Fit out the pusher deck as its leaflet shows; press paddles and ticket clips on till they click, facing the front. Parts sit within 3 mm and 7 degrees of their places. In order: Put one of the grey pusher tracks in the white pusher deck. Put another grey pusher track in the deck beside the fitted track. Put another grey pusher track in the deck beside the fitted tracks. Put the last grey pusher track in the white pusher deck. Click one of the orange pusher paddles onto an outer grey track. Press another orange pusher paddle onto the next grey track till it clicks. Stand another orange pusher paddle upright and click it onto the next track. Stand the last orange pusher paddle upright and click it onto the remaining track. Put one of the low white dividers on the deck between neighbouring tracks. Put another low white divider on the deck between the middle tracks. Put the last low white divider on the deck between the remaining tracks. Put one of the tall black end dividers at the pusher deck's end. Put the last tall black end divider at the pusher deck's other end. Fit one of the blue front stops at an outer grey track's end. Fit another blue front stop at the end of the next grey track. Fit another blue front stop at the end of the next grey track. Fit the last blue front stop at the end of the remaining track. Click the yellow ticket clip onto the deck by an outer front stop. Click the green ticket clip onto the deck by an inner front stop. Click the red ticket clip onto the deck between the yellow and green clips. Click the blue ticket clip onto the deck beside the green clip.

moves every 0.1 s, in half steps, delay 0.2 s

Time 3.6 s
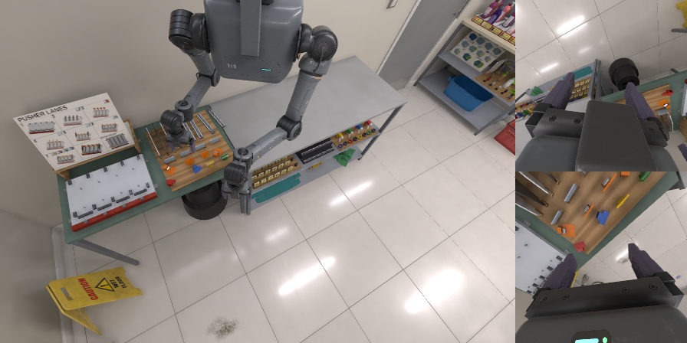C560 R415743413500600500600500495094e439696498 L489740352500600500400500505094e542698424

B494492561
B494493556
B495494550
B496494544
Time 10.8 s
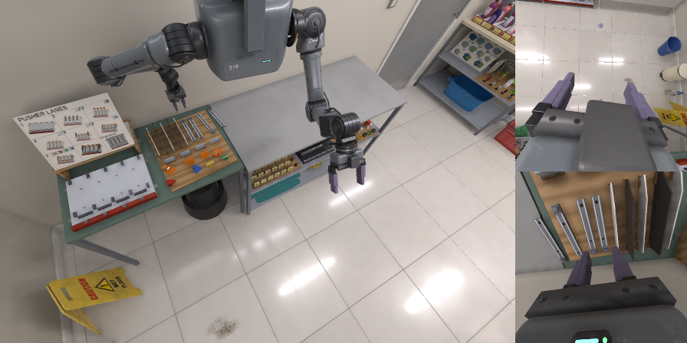C560 R393754500500600500414500449039e355652445 L585674334522573436405499467094e572690438

L559434473479500494500
L535460485486500496500
hold
L500500500
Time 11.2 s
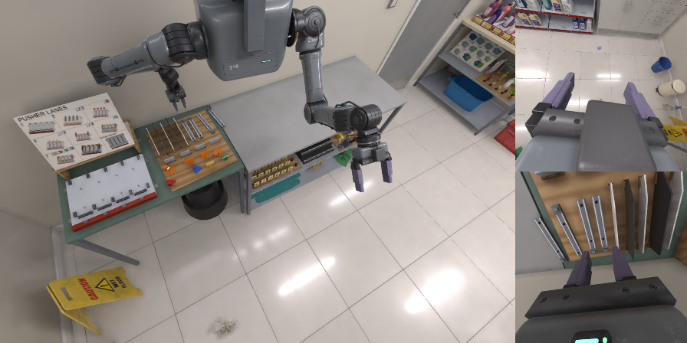C560 R393754500500600500414500449039e355652445 L597660328525562426405500468094e569688433

L500500500
hold
R500506500 L500508500
R500518500e501518502 L500518500e500516500
R500530500e501532502 L500530500e501530497
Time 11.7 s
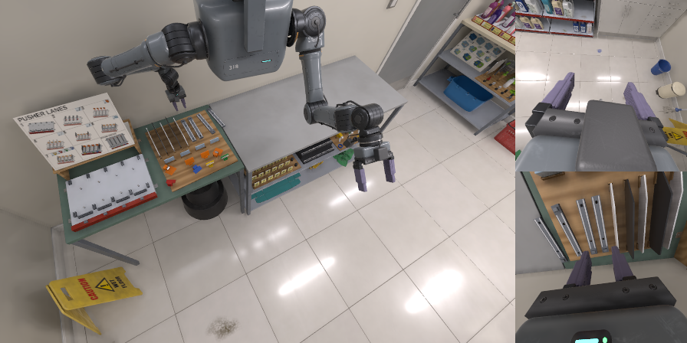C560 R393754500500600500414500449039e355652445 L597661329525562426405500468094e569688434

R500540500e501542502 L500540500e502540499
R500548500e501546502 L500548500e499544503
R500550500e503548501 L500552500e497546505
R500544500e501544502 L498546501e499542503
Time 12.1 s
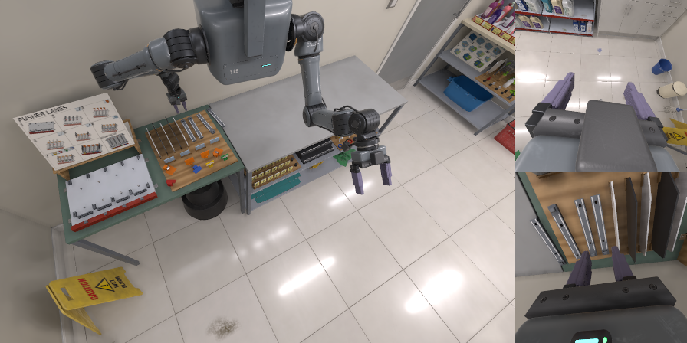C560 R393762500500600500414500449039e355661445 L597668328526562426405500468094e569696434

R500542500e501542502 L500542500e500540500
R500542500e501542502 L500540500e500540500
R500542500e501542502 L500540500e501540502
R500536500e500540500 L500538500e502538499
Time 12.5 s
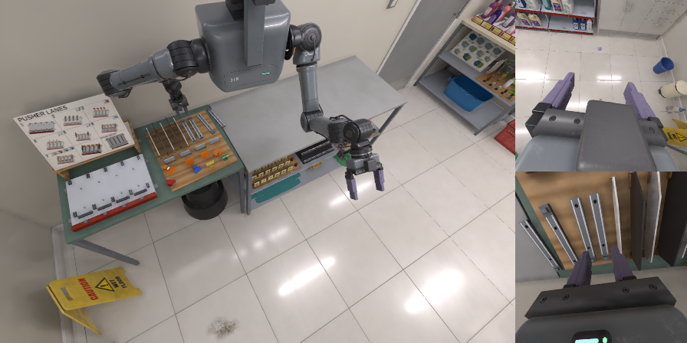C560 R393772500500600500414500449039e356670445 L597679328525562426405500468094e568706434

R500538500e501540502 L500540500e502540499
R500540500e501540502 L500538500e502540499
R500540500e501542502 L500540500e502540499
R502540499e500542500 L500540500e500540500
